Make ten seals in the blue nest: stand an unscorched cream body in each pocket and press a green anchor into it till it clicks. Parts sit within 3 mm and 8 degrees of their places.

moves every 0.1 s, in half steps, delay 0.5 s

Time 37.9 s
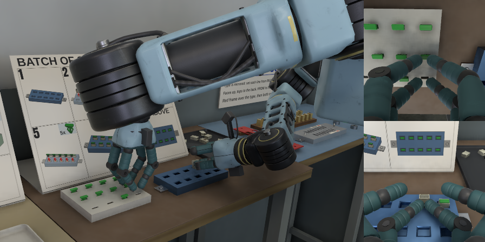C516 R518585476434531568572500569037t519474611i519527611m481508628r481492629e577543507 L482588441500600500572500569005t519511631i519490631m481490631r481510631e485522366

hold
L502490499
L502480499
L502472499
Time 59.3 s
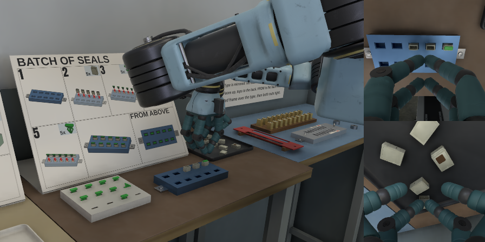C516 R526592549494598521405500469037t519474611i519527611m481508629r481492629e605536523 L518577471500600500572500569000t519508631i519492630m481492630r481508631e494523398

R508480418527398486500 L457502445
R503484420528398484500 L457504445
R495484424531400482500 L457504445500500500500
R490484426533400481500 L457506445
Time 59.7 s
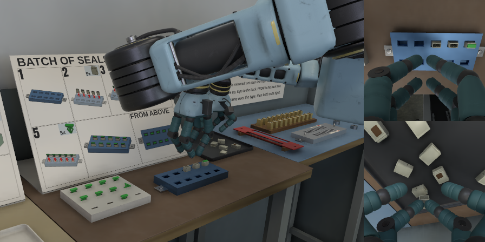C516 R530588541491597523410502455037t519474611i519527611m481508628r481491628e611534524 L511576463500600500572500569004t519510631i519490631m481489631r481510631e489523389

R485486426536402478500 L457506445
R482486427538404477500 L457506445
R477486427540406476500 L457508445
R474486429544408475500 L458508444
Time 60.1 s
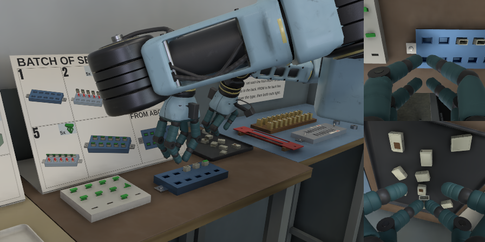C516 R531584526482593531457521412037t519474611i519527611m481507628r481491628e615530526 L502576452500600500572500569004t519510631i519490631m481489631r481511631e485522376

R471486428545410474500 L458510444
R468486426549412472500 L459512446
R466488425550414470500 L462514451
R463488424552416469500 L466514456
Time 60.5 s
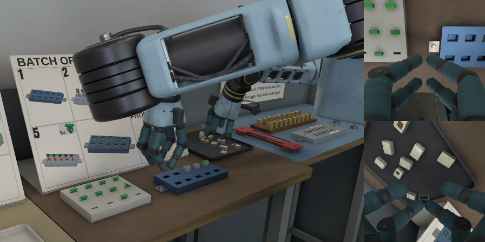C516 R529582515475589537507540409037t519474611i519527611m481508628r481491628e612531526 L495577444500600501573500569004t519510631i519490631m481489631r481511631e484521368

R462490423554418468500 L475514467
R462490423556420467500 L484514478
R463492420557422467500 L493510488
R463494420561426465500
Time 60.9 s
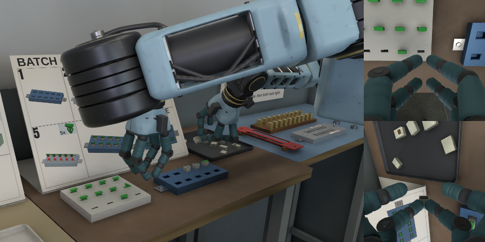C516 R524579503466583544557555440037t519474611i519527611m481507628r481491628e603533525 L488579435500600501573500569004t519510631i519490631m481489631r481511631e484520359

R463498418563428464500
R464502417563432464500
R468508420562440467500
R473514427558448473500
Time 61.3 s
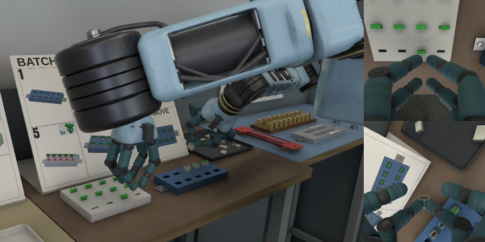C516 R516577489457574551586550501037t519474611i519527611m481507628r481491628e585535520 L483582429500600500573500569004t519510631i519490631m481489631r481511631e485519353

R482518447544466486500
R491516465527482497500
R500512485512494503500
R502506495
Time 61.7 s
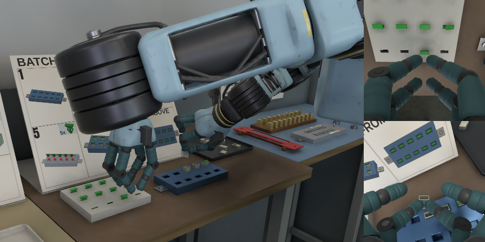C516 R510577477449565557585526546037t519474611i519527611m481507628r481491628e573534513 L482583429500600500573500569004t519510631i519490631m481489631r481511631e485519352

hold
hold
R503500501498500501500
hold
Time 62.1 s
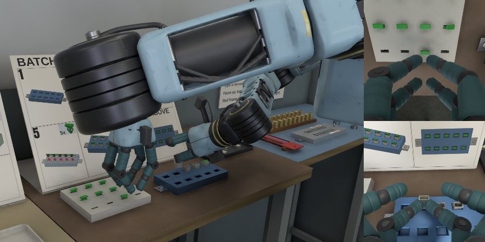C516 R506580466442553562573499569037t519474611i519527611m481507628r481491628e561533502 L482583428500600500573500569004t519510631i519490631m481489631r481511631e485519352

hold
hold
R503500501 L505498502
R503500503
hold
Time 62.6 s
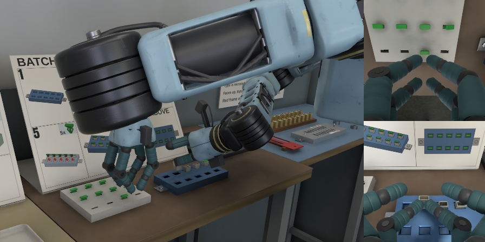C516 R506580466441552562572500569037t519474611i519527611m481507628r481491628e561534502 L482583428500600500573500569004t519510631i519490631m481489631r481511631e485519352

hold
hold
R502504499499500498500 L502510499
R501508502 L501522497
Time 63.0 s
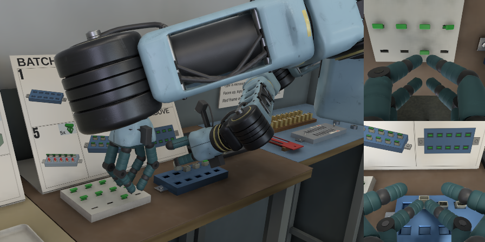C516 R506580466441552562572500569037t519474611i519527611m481507628r481491628e562534503 L483583429500600500573500569004t519510631i519490631m481489631r481511631e485519353

R499510503 L501528497
R498510505 L500524500
R499510503503500503500 L502518499
R502508499508500508500 L502512499
R508508494519500518500
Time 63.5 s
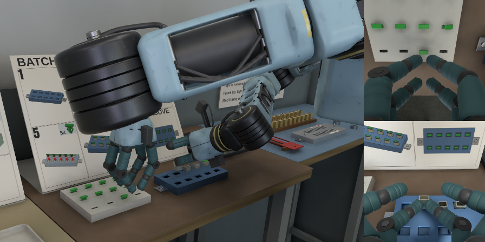C516 R506581466441552562572500569037t519474611i519527611m481507628r481491628e562534503 L483583429500600500573500569004t519510631i519490631m481489631r481511631e485519353

R511508491526500526500e496524465 L502502499
R512510488530500530500e528560460
R512510488530500530500e546570461
R512510493525500524500e545560468 L503500501
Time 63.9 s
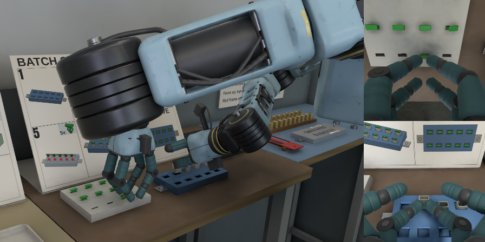C516 R505582467442553562573500569037t519474611i519527611m481507628r481491628e562534502 L482587428500600500572500569004t519510631i519490631m481489631r481511631e485521353

R511508495519500518500e529536477
R507506497
Lt500501500
hold
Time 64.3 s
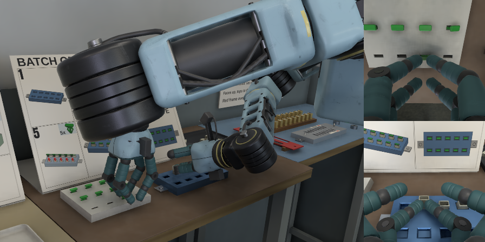C516 R506584466436537568573500569037t519474611i519527611m481507628r481491628e562538498 L482588428500600500573500569004t519510631i519490631m481489631r481511631e486521353

Lt500501500
Lt500501501
Li500501500r500499500
Rm500502500r500498500 Lt500497499i500506498m500505498r500494498
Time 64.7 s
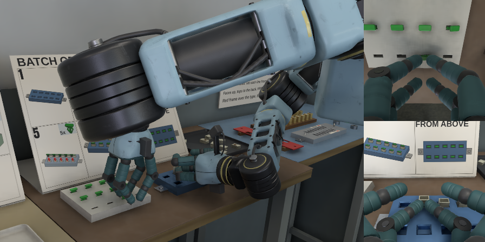C516 R507585465433521571573500568037t519474611i519527611m481508628r481491628e568546493 L483588428500600500573500569004t519510631i519490631m481489631r481511631e486521353

Lt500493497i500510496m500509496r500490496
Li500508497m500508497r500492497
Rm500503500r500497500 Lt500496498i500505498m500503499r500497499
Rm500504501r500495501 Lt500497499i500503499m500501500r500499500
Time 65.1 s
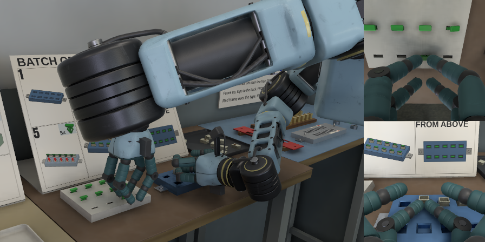C516 R507585465433520571573500569037t519474611i519527611m481508628r481491628e568547493 L482588428500600500573500569005t519511631i519490631m481489631r481511631e486521353

Rm500505502 Lt500499500i500501500r500499500
Rm500505501r500497501 Li500500501m500500501r500501500
Rm500504501r500499501 Lt500501500i500499500m500499500
Rm500503501 Lt500501500i500499500m500499500r500501500
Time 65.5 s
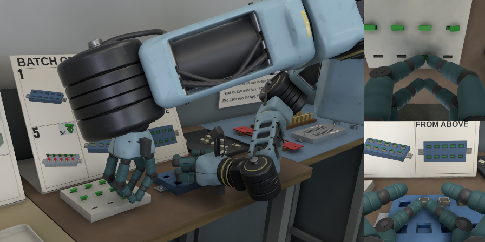C516 R507585465433520571573500569037t519474611i519527611m481509628r481490628e568547493 L482588428500600500573500569001t519510631i519493630m481493629r481506629e486521353

Rm500501501 Lt500502501i500496501m500497501r500503501
Rr500499501 Li500496502
Rm500501501 Li500495502
Rr500499501
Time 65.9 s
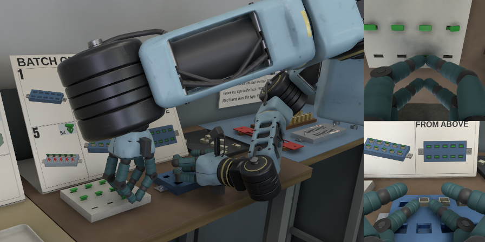C516 R507585465433520571573500569037t519474611i519527611m481514630r481485629e568547493 L482588428500600500572500569000t519509630i519493630m481492630r481507630e486521353

Rr500499501 Li500497501
Li500499500
Li500501500
hold
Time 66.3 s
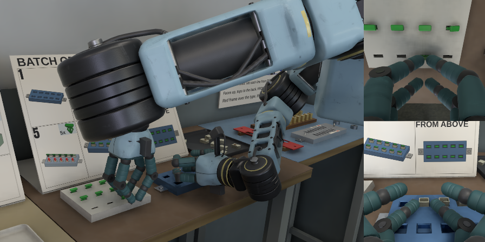C516 R508585465433520571573500569037t519474611i519527611m481516631r481485630e568547493 L483588428500600500573500569002t519510631i519492630m481490631r481509631e486521353

L503492501
L502484499
L502476499
L502472499
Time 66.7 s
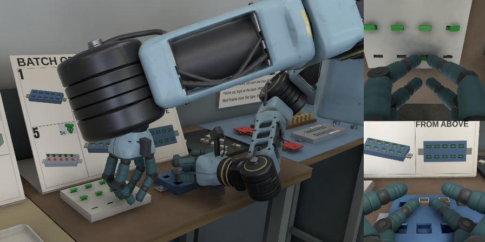C516 R507585465433520571573500569037t519474611i519527611m481517631r481483631e568547493 L482588428500600500573500569006t519511631i519488632m481490631r481510631e486521353

L503476501
L503480501
hold
hold
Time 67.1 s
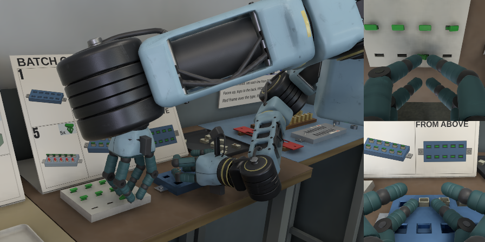C516 R507585465433520571573500569037t519474611i519527611m481517631r481483631e568547493 L482587428500600500573500569005t519511631i519489632m481490631r481510631e485521353

hold
L502498499
hold
hold
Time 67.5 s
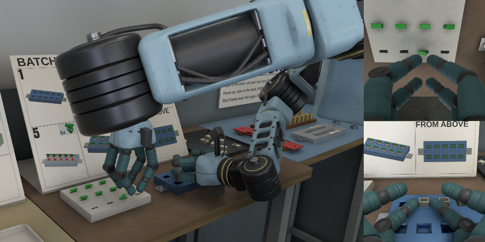C516 R507585465433520571573500569037t519474611i519527611m481517631r481483631e568547493 L483583428500600500573500569005t519511631i519489632m481490631r481510631e485519352

R507486512491498495500 L499496498503500497500
R514472529478498490500 L498494496506500493500
R526464556452500486500 L495494493512500488500
R539464581429506487500 L494496492518500481500
R547470599413512490500 L491498489522500475500
R554478605408520487500 L490500487525500472500
R557488606407526486500 L487502486529500470500
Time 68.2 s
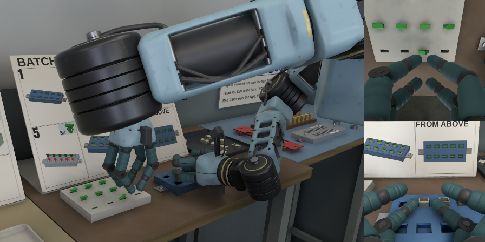C516 R508585465433521571573500569037t519474611i519527611m481517631r481483631e568546493 L482583428500600501573499569005t519511631i519489632m481490631r481510631e485519352

R557494606410532482500 L487504486529500470500
R558500606413538479500 L487504486529500472500
R558504606416544473500 L489506490527498476500
R559510603419550468500 L492506492520498481500
